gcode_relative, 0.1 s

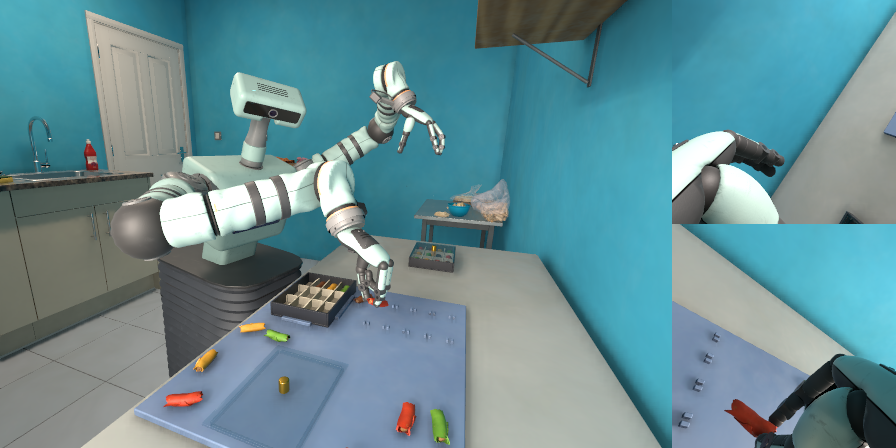R 645 -221 88, 1 -1 -100, 97 -26 1, 3, tips 14 27 104, 13 49 106, 5 37 57. L 561 159 318, 0 0 -100, -100 0 0, 81, tips 13 10 103, 18 -89 104, 3 -90 105. Camera 868 -657 329, -55 80 -24, 82 57 2

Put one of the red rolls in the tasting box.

T1 G91 G1 X-12.9 Y6.3 Z0.1 A-2.4 B0.5 C3.1 S0.0
